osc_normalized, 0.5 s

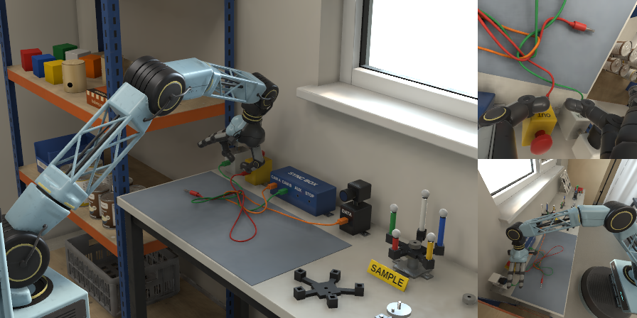R 883 107 817, 2 36 -93, -19 92 35, 24, tips 0 -25 157, 30 124 157, 0 23 160, -30 125 156. Camera -642 -1431 1688, 66 66 -37, 71 -71 0

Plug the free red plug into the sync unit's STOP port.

[-0.164, 0.041, 0.145, -0.105, -0.672, 0.404, 0.69, 0.000, 0.000, 0.000, 0.000, 0.000, 0.000, 0.000, 0.000, 0.000, 0.000, 0.000, 0.000]
